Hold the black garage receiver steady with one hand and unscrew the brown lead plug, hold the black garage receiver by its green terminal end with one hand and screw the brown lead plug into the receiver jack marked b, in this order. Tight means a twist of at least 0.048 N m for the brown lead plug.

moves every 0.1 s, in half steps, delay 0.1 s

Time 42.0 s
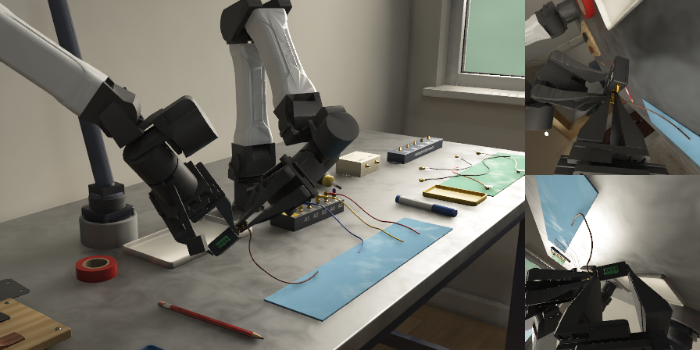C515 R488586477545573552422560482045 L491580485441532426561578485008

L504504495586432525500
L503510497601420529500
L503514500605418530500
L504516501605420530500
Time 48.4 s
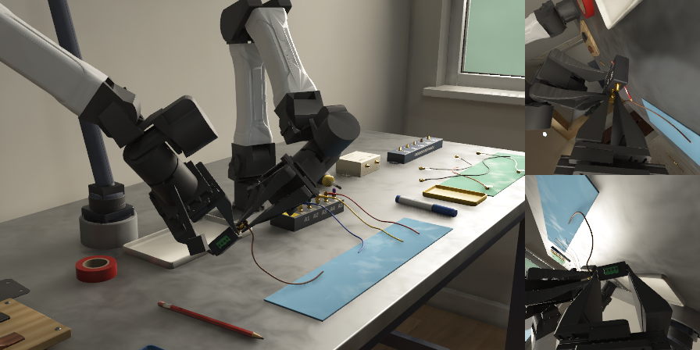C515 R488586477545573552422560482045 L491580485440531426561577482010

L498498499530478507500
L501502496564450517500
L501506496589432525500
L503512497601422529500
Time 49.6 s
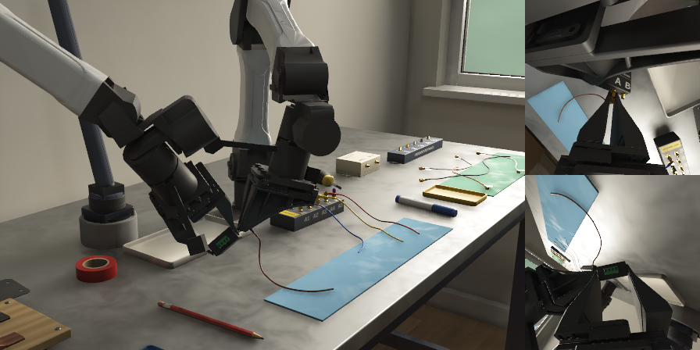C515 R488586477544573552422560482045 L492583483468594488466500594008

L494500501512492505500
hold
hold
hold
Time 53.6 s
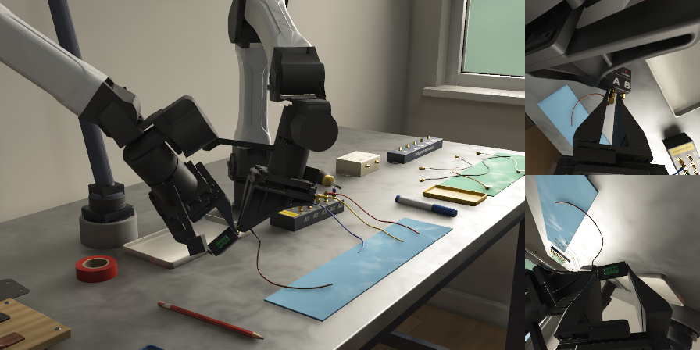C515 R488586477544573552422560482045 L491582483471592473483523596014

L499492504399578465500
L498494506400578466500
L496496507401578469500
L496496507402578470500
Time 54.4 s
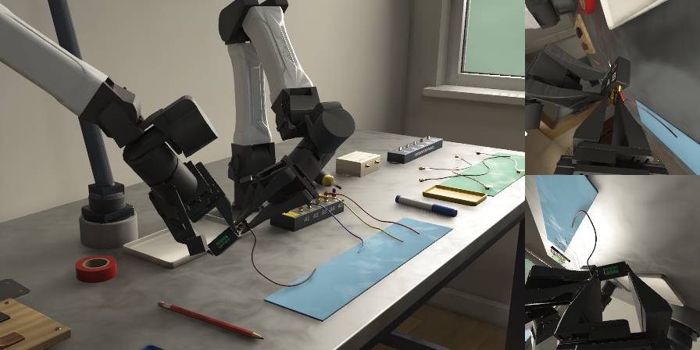C515 R488586477544573552422560482045 L491580485443535426560579491014

hold
hold
L502502501
hold
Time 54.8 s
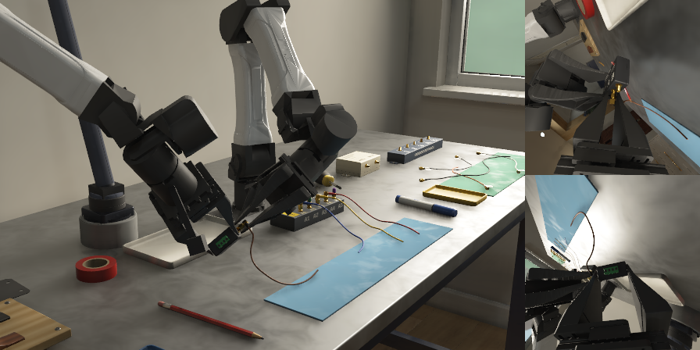C515 R488586477544573552422560482045 L491580485441532426561577485014

hold
hold
L499502502493506499497
L499502502488508498500
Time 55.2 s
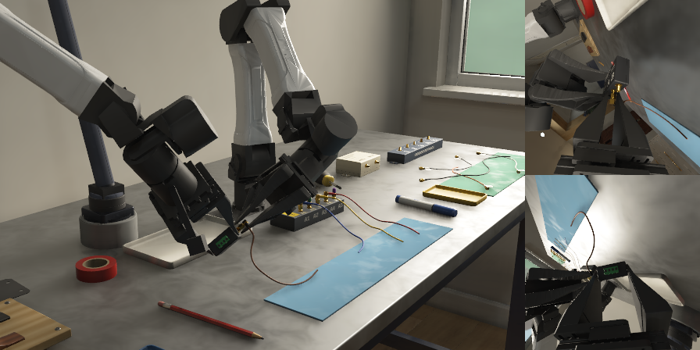C515 R488586477544573552422560482045 L491580485441532426561577485013

L498500499506496502497
L501498496531478510500
L504502495563452519497
L504506495586432525500
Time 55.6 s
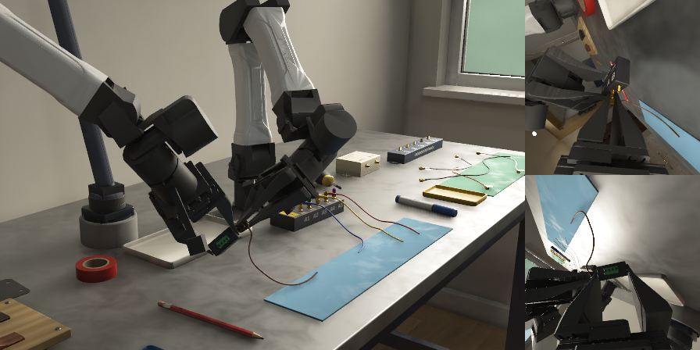C515 R488586477544573552422560482045 L491580485444537426559581495008

L504510495602420528500
L504514498605420530500
L504514501605420530500
L503514503606418532500
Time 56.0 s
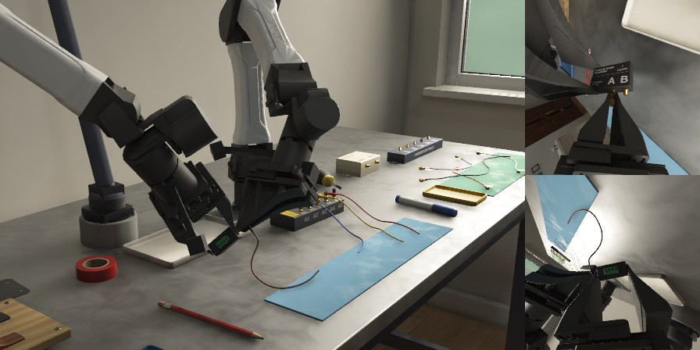C515 R488586477544573552422560482045 L491581483468573440527568568007

L502514504606418532500
L502512504604422532500
L499508504580438526500
L496502502556458518507
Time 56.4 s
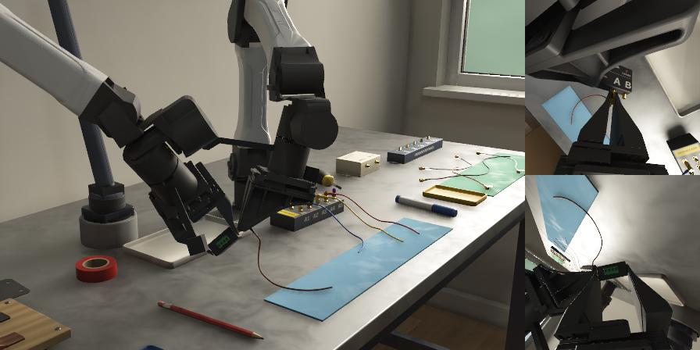C515 R488586477544573552422560482045 L491583483470593481473510596007

L497500500528480510500
hold
hold
L498500499494504498500
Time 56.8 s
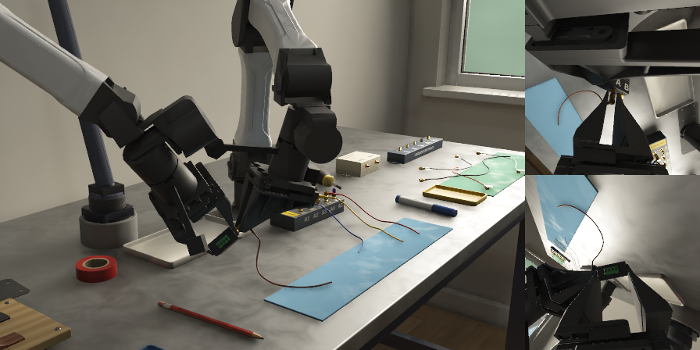C515 R488586477544573552422560482045 L491583483465594493461492592014

L500498500463528488500
L501496506428556474500
L499492507406572466500
L498492506399578465500
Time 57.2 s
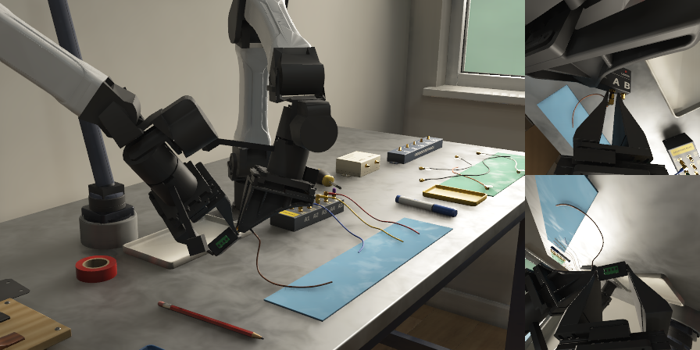C515 R488586477544573552422560482045 L491582483471592473483523596014

L499492504400578466500
L498494506400578466500
L498496506401578469500
L496498507402578470500
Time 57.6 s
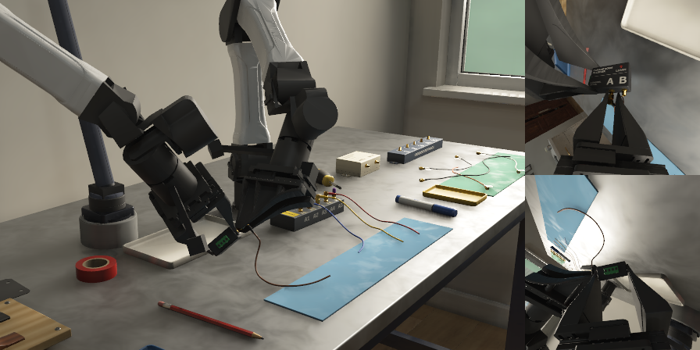C515 R488586477544573552422560482045 L491581484465567434536574556014

L499496507412570474500
L498496506426556480500
L499498504453536487500
L499500504478516495500
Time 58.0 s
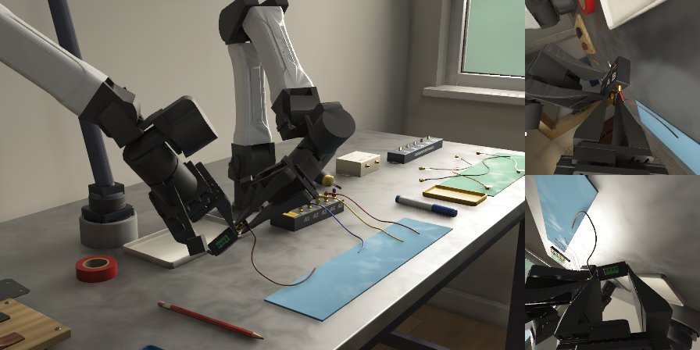C515 R488586477544573552422560482045 L491580485443535426560579491014

hold
hold
hold
L499502502498502499497
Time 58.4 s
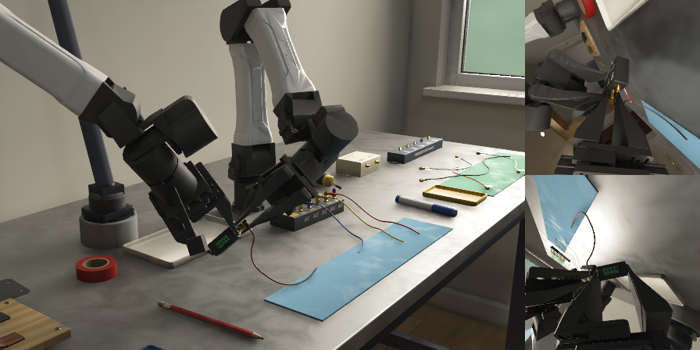C515 R488586477544573552422560482045 L491580485440532426561578485014

hold
hold
L500502500499502502500
hold
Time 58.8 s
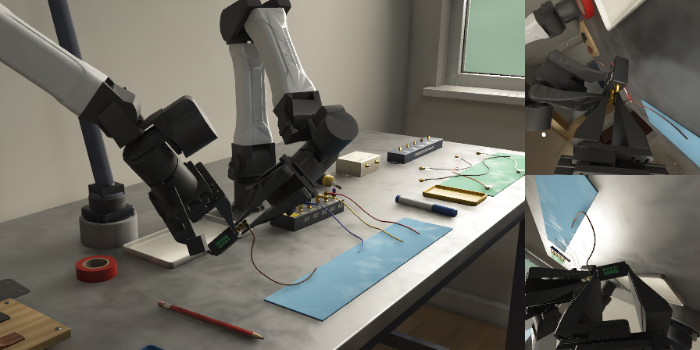C515 R488586477544573552422560482045 L491580485440532426561577484014

L499500502
L499498502500500500497
hold
hold
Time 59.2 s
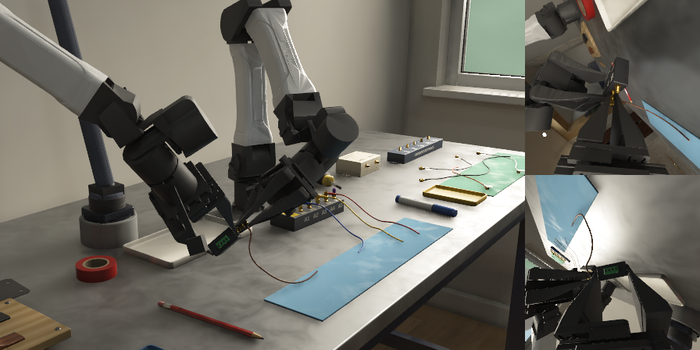C515 R488586477544573552422560482045 L490580485439531427560578483008

hold
L502500501498500499497
hold
hold
hold
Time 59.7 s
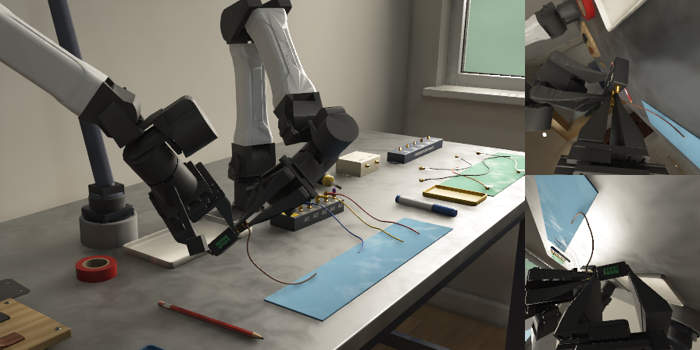C515 R488586477544573552422560482045 L491580485440531427561578483008

hold
L501498498538470511500
L501498496576440522500
L504502495600422527500
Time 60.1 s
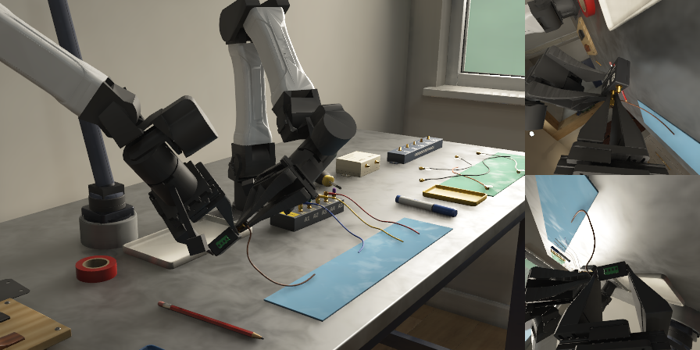C515 R488586477545573552422560482045 L490580485446539426558581500008

L504510498605418530500
L504510498602420531500
L504510501602422531500
L506510502602422531500
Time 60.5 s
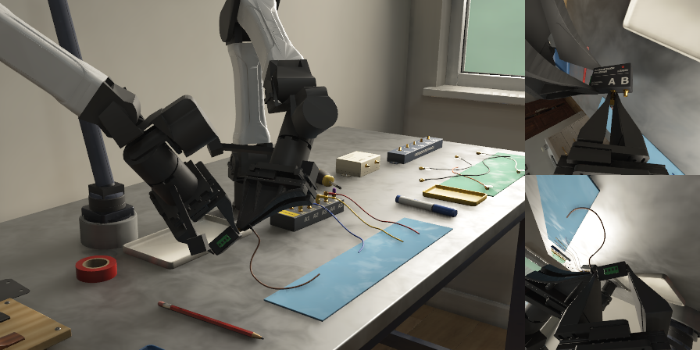C515 R488585477545573552422560482045 L491581483469576443522564574008

L507508504599424531500
L506506505590430526500
L505504504576440522500
L505502504549462513500
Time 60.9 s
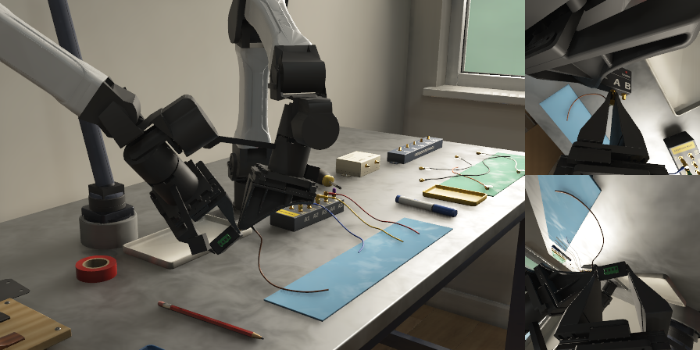C515 R489585477545572552423561482045 L492582483470594482473509596008

hold
hold
hold
hold
L503500500501498498506
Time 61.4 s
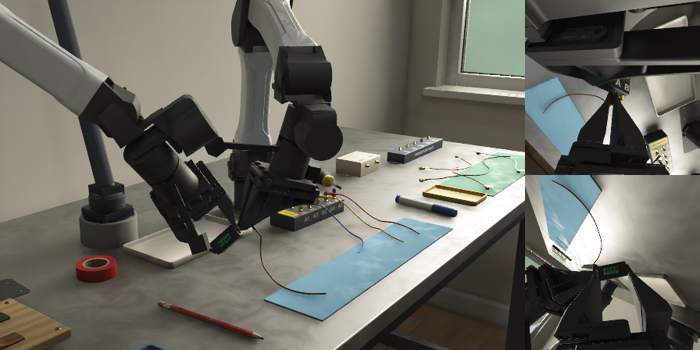C515 R489585477545572552423561482045 L492582483467594493462494592007

hold
L502500501
hold
L503498503481516492500
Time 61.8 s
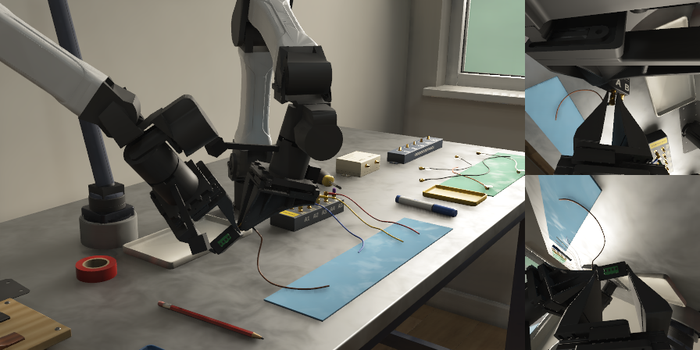C515 R489585477545572552423561482045 L492582483467594493462494592013

L503494505444544482500
L499492507415566473500
L499494504404574469500
L499496504400578466500
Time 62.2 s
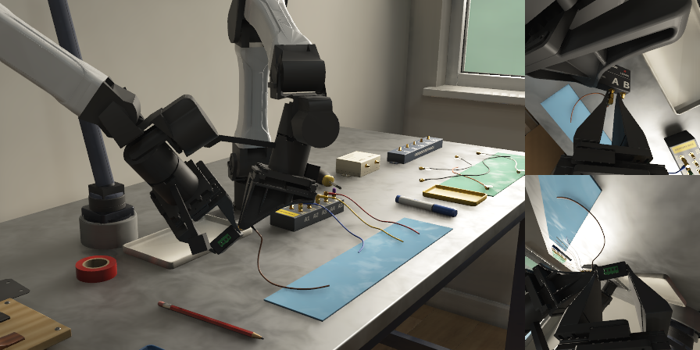C515 R489585477545572552423561482045 L492581484472592472485525596013

L501494506402576468500
L499494507402576468500
L498498509401576469500
L496498507408572473500
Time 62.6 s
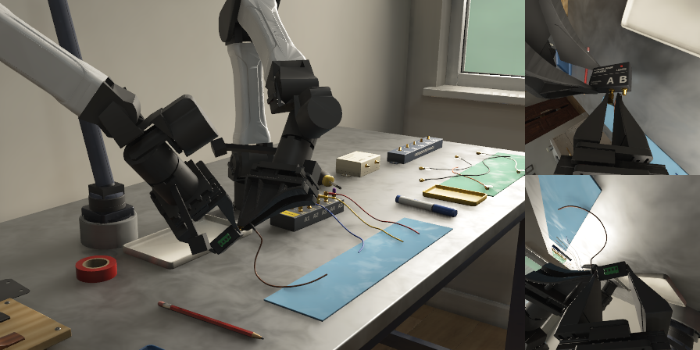C515 R489585477545572552423561482045 L492580484464566434537575555013

L498498509418564476500
L499498504440546481500
L499500504466524490500
hold
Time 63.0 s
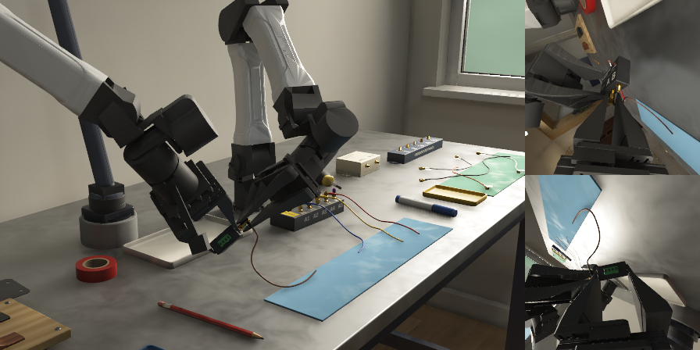C515 R489585477545572552423561482045 L492579485443535426560579491013

hold
hold
hold
L500502503500502500497
L500504503497504500500
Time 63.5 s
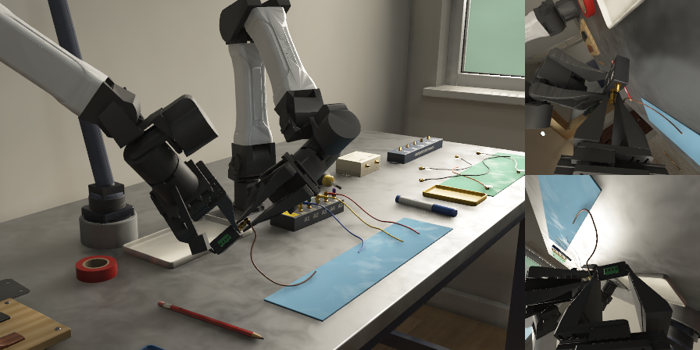C515 R489585477545572552423561482045 L492579485441532426561578485013

L499502502497504500497
hold
hold
hold
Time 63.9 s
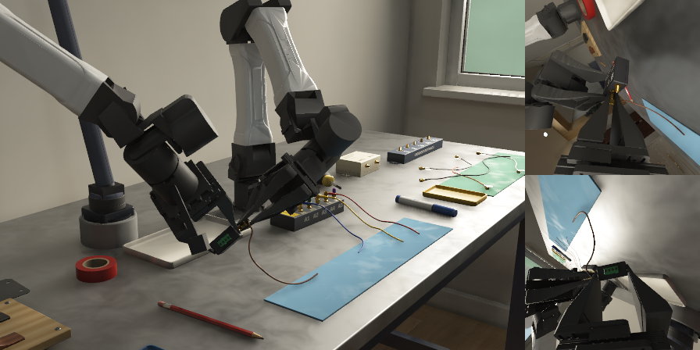C515 R489585477545573552423561482045 L491579486439531427561577482008

hold
hold
hold
hold
L503500497538470511500
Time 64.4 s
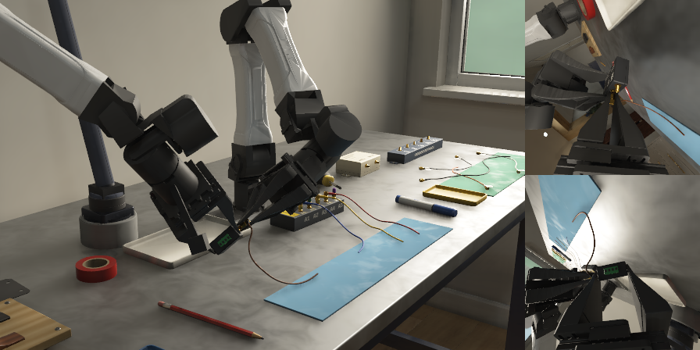C515 R489585477545573552423561482045 L492579486439531427561577483008

L501500496577440520497
L504504495600422527500
L505508497603420529500
L506510499605418530500
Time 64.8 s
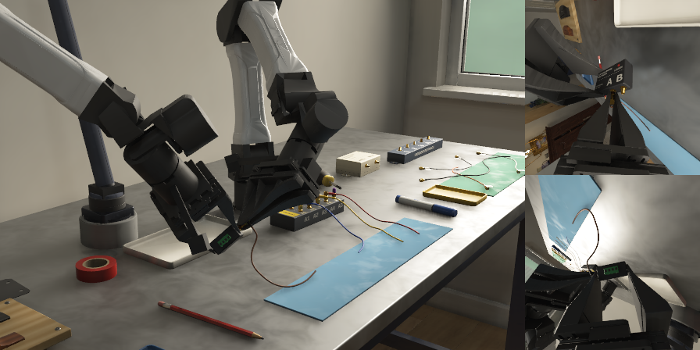C515 R489585477545572552423561482045 L491579484459559430545579541007

R504494498 L506510499601422529500
L506508502601422529500
L506508502598424530500
L505506504590432526500
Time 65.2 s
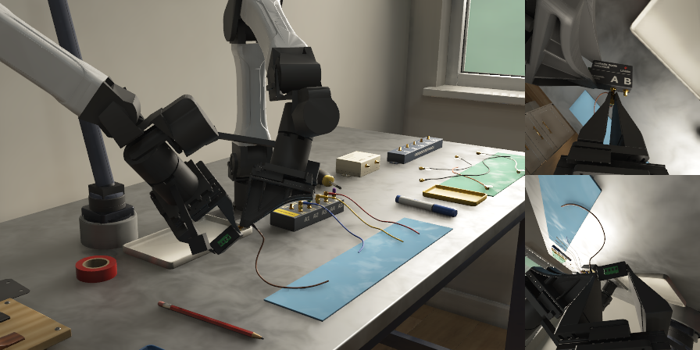C515 R489585477545572552423561482045 L492580483472589463495537593007

L503504503577442523500
L502502504548464514500
hold
hold
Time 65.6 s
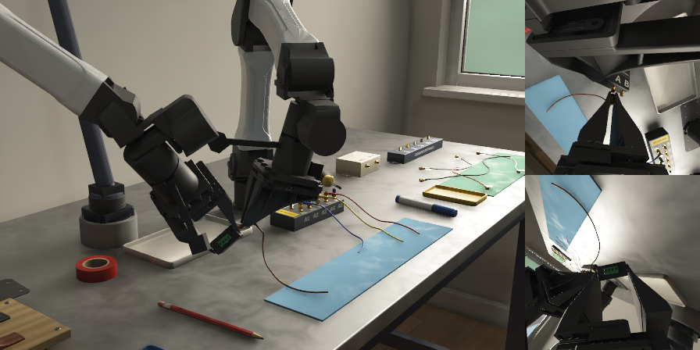C515 R489585477545572552423561482045 L493581484467594492462495592007

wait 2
L503498503500500500500
L505496507497502500500
L503496513496504502500
L500500518495502503500
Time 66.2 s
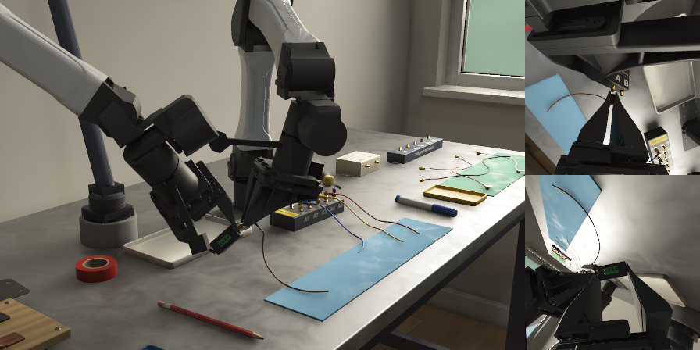C515 R489585477545572552423561482045 L493581484467594491462495592007

L499504520495502503500
L496506517494502501500
L493506512
L492504506
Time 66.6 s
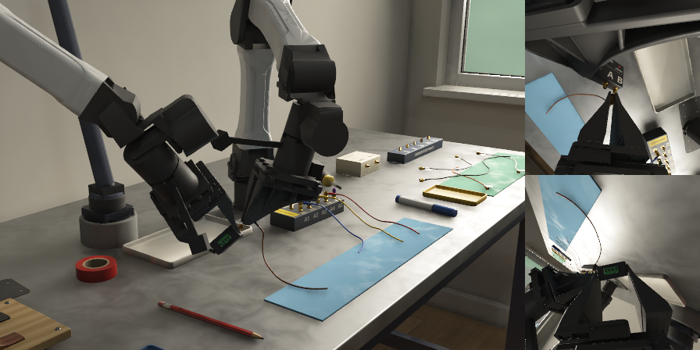C515 R489585477545572552423561482045 L493582487466593489464498593007

hold
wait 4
L497504500500502500500
L497508500
L496510502501500498500
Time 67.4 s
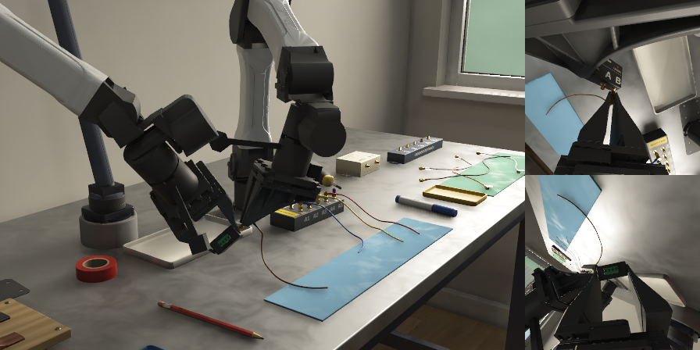C515 R489585477545572552423561482045 L492582488466593489464498593007

L494512501
L493512499
L491512498502500501500
hold
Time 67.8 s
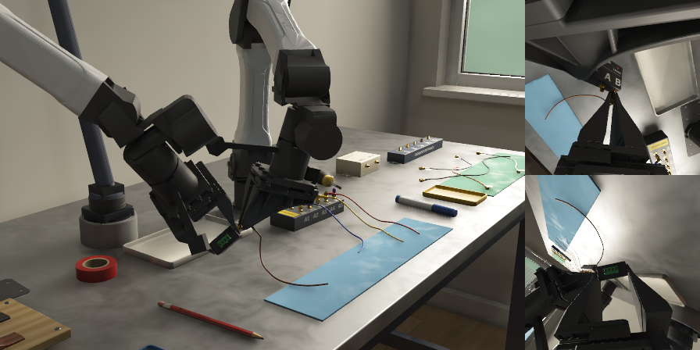C515 R488585477545573552422560482045 L491584488467594489464498593007

L496510499
L497510500
L499512502
L502512501
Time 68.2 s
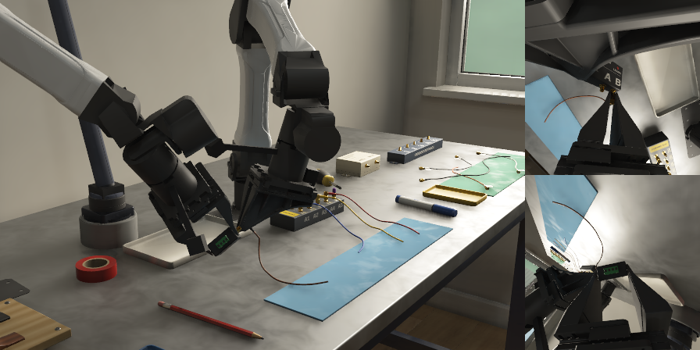C515 R488586477544573552422560482045 L491584488467594489464498593007

R510488503501498493500
L500512503
hold
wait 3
L499502502466528487500
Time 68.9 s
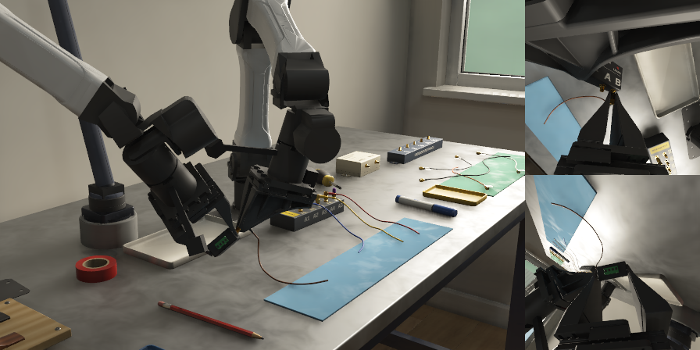C515 R488586477544574551422559482045 L491585488466593489464498593007

L497494503428554477500
L499492507405570467500
L497494510405574464500
L498496512406574466500
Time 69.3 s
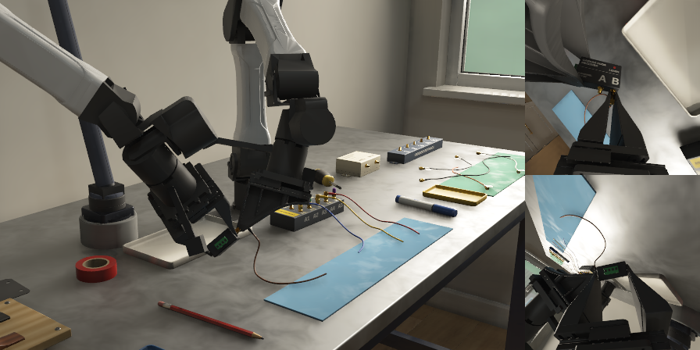C515 R488586477544574551422559482045 L491583488471586458499544590007

L498496514408572467500
L503496515411570470500
L507496516417568472500
L510496516425562474500
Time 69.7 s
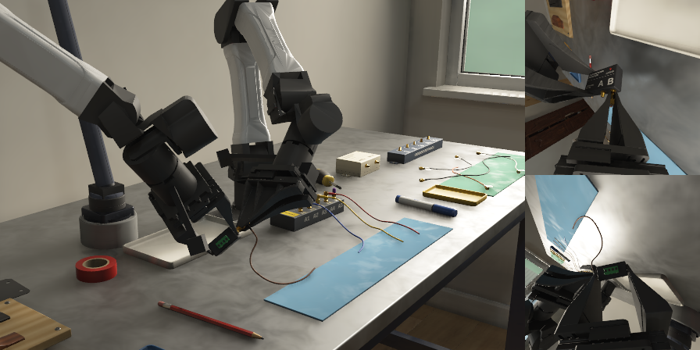C515 R488586477544573552422560482045 L491582489459557428545581538007

L510496513436550480500
L505500509461530488500
L502502507484512497500
hold
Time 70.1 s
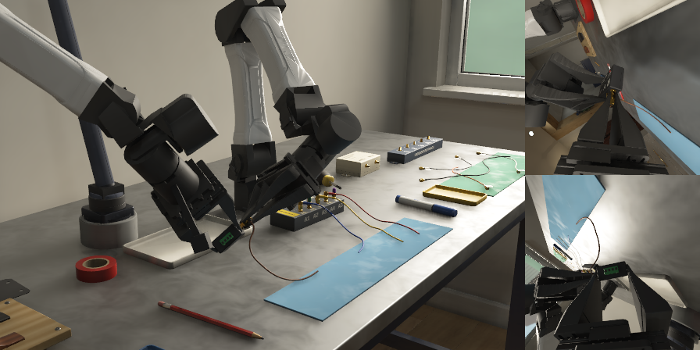C515 R489585477546572552424562482045 L493580490443535426561579491007

hold
hold
L502504504503500503507
hold
hold
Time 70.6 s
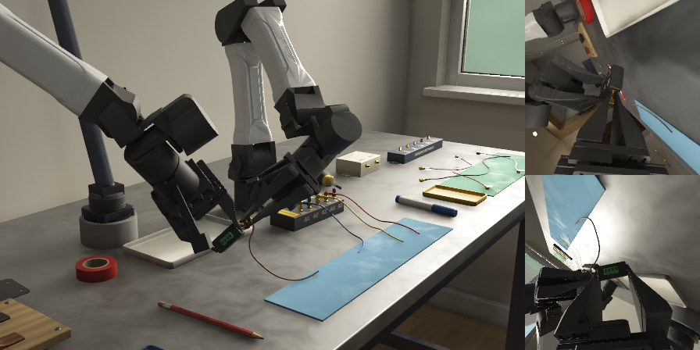C515 R489585477546572553424562482045 L493580491443535426561579491014

L502500501
L501500496519484505500
L500500487552458515500
L503502484582434524500
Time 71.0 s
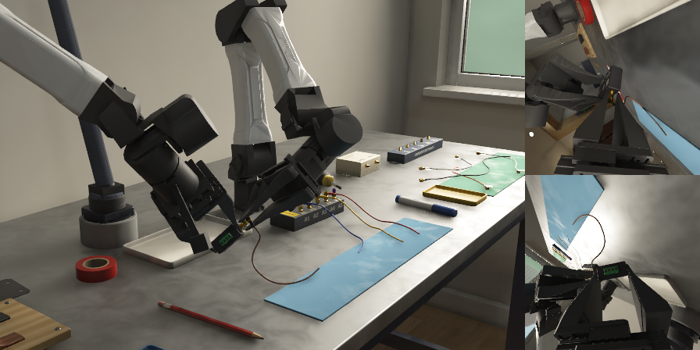C515 R489585477546572552423562482045 L492581491444537426559580495014

L504508485596424528500
L504512493598424530500
L504510498596426528500
L504510501595426530500
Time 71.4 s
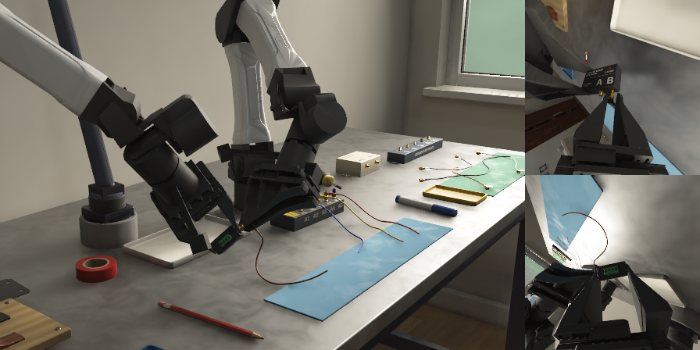C515 R489585477546572552423561482045 L492582488465570437530571563014

L502510501596426531500
L502510501592430530500
L502508501583438528500
L502504501560456519500
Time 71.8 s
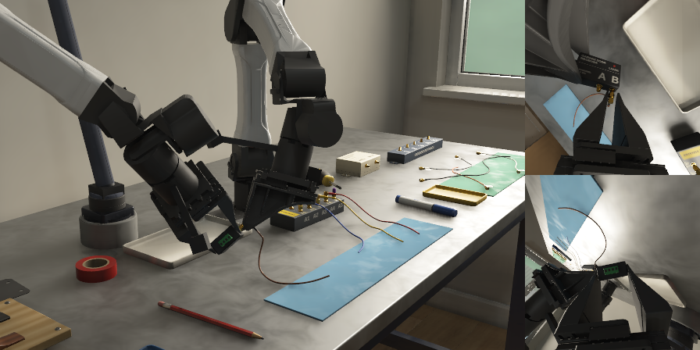C515 R489585477546572552423561482045 L493584488470592474480521596014

L500502500532476511500
hold
hold
hold
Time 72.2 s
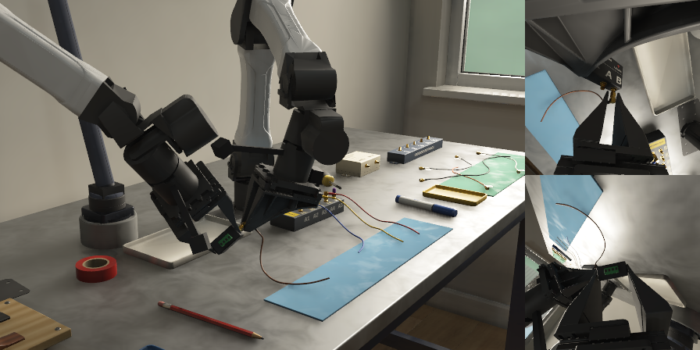C515 R489585477546572552423561482045 L493584488465593492460493592014

hold
L497500497504500498497
L495500496503500497500
L497498497485512493497
L499496502465528486500
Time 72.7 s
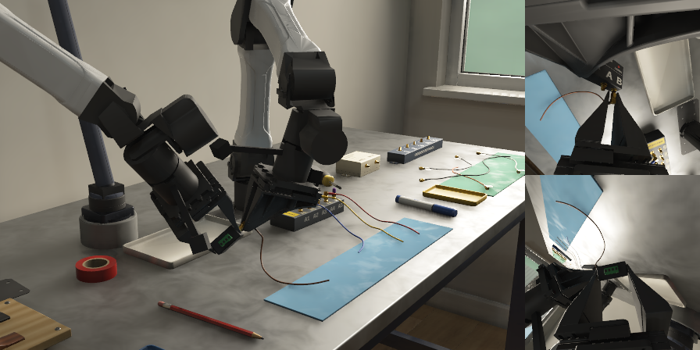C515 R489585477546572552423561482045 L492585488466594493461493592011

L499492502436550477497
L499490502412566471500
L496490505399578468500
L496490507398582466500
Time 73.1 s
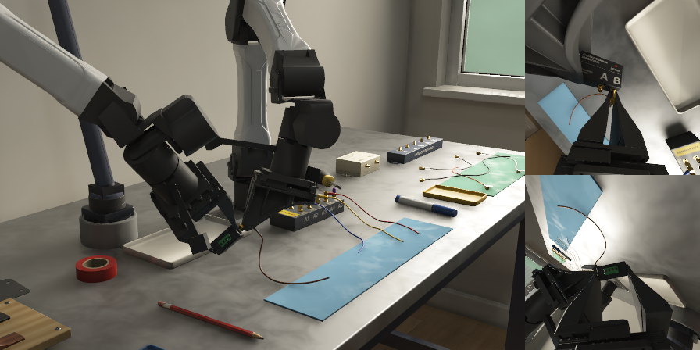C515 R489585477545572552423561482045 L493583488473590467488531594007

L496492507399582465500
L497492510399582465500
L497496510398580466500
L498498509402576470500
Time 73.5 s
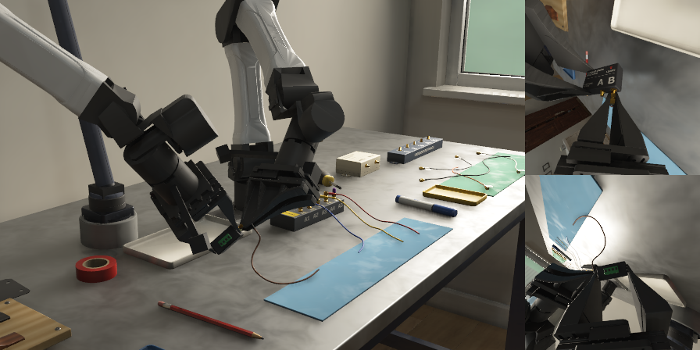C515 R489585477545572552423561482045 L492581488462561431543578545007

L499498507426558477500
L500498503452538486507
L502498501477518494500
hold
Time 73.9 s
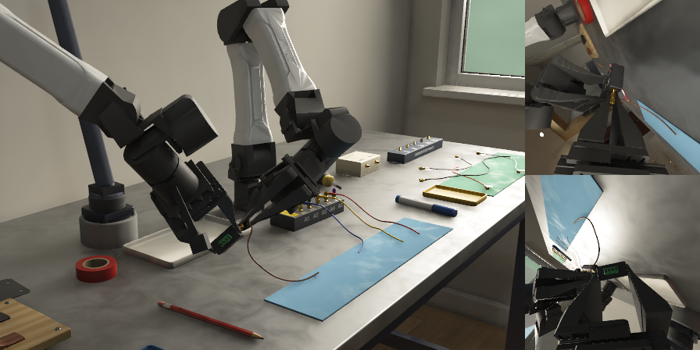C515 R489585477546572552423561482045 L492581489440531426562577482011

hold
L503498497504496501500
L501500496538472511500
L502500494573442522500
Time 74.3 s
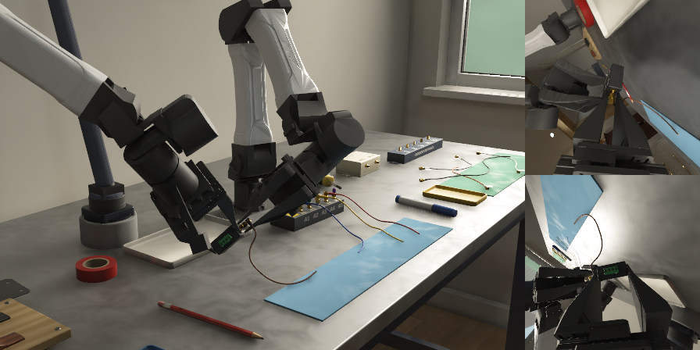C515 R489585477546572552423561482045 L492581489438530427561576479014

L501502493595424527500
L502506494599420528500
L503510497604418532500
L503510500601420532500
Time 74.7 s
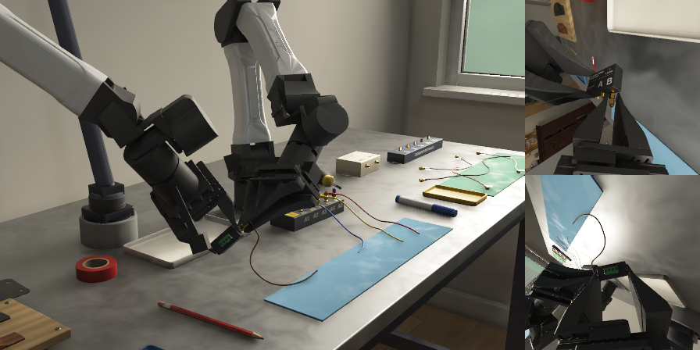C515 R489585477546572552423561482045 L492582488462562431542578547014

L503510500602420534500
L502508501601422532500
L500506500594428531500
L499506502579440527500
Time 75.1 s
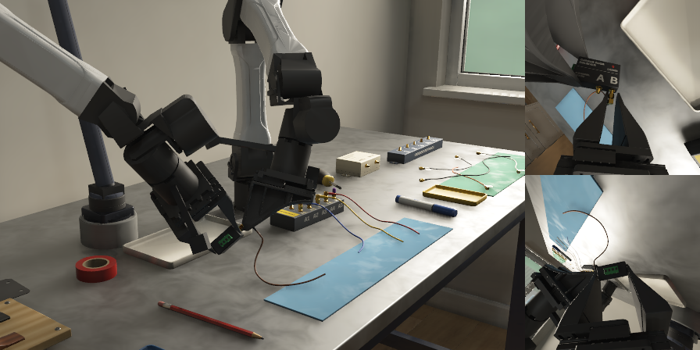C515 R489585477546572552423561482045 L492584488472588461496539592014

L500504503551462517500
hold
L500500500
hold
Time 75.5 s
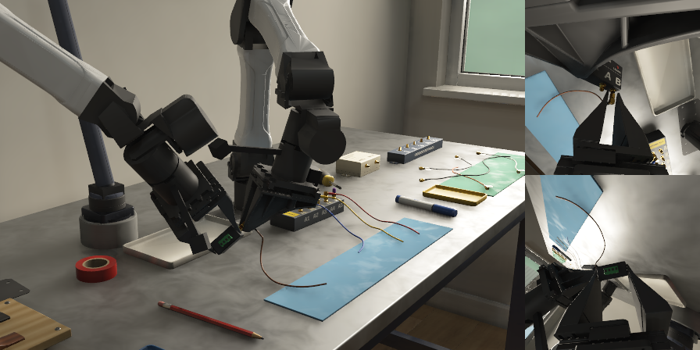C515 R489585477546572552423561482045 L492584488466594492461493592014

hold
hold
L500500500503498500497
L498500499502500501500
